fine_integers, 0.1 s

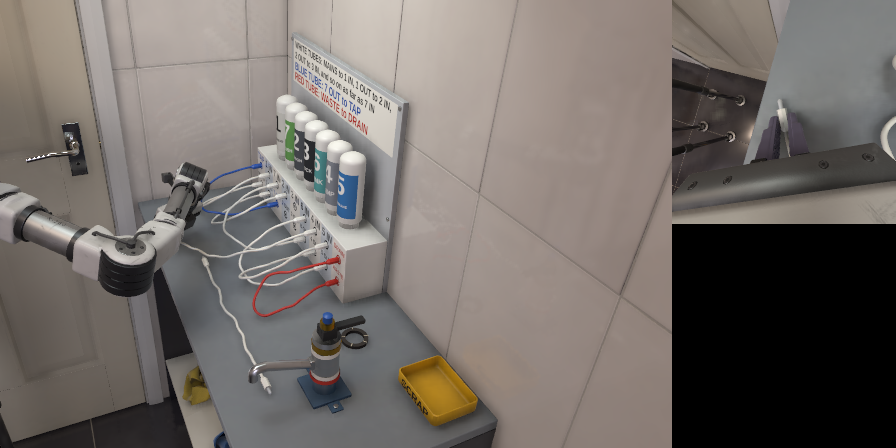R 633 149 20, -21 41 -89, 89 46 0, 12. Base. Camera 421 -1169 856, 40 75 -52, 90 -44 5
63349,14882,2042,-14103,-23139,-3468,1225,0,0,0

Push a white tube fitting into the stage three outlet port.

63475,14748,5642,-15760,-22208,-3874,0,-17,-1,-2
